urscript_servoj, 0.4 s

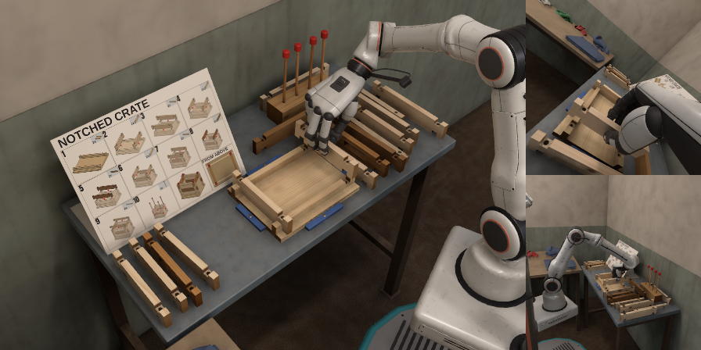R joints 33 19 102 20 95 -151, 543 -107 904, 7 19 -98, 32 92 21, 10, tips 21 49 176, 34 81 178, 8 81 177, -14 60 80, -31 60 72. Torso joints 401. Base. Camera 134 920 1925, 35 -60 -72, -87 -50 0
servoj([0.5763, 0.3389, 1.7754, 0.3462, 1.6522, -2.6310])
rq_move(235)
set_thumb([0.021, 0.049, 0.176])
set_index([0.034, 0.081, 0.178])
set_middle([0.008, 0.081, 0.177])
set_ring([-0.014, 0.060, 0.080])
set_little([-0.031, 0.060, 0.072])
set_torso([0.401])
set_base([0.000, 0.000, 0.0000])

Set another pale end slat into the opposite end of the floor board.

servoj([0.5764, 0.3597, 1.7825, 0.3467, 1.6230, -2.6353])
rq_move(255)
set_thumb([0.024, 0.075, 0.167])
set_index([0.031, 0.070, 0.174])
set_middle([0.008, 0.069, 0.172])
set_ring([-0.015, 0.060, 0.080])
set_base([0.000, 0.000, -0.0001])
